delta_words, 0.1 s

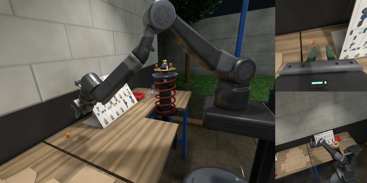R -316 288 602, -53 77 36, 56 -1 83, 32. Base. Camera 418, -2 30 95, 100 8 0

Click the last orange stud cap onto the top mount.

R left 44 down 28 near 13 tipaway 2 ccw 4 tipleft 3 B500500500
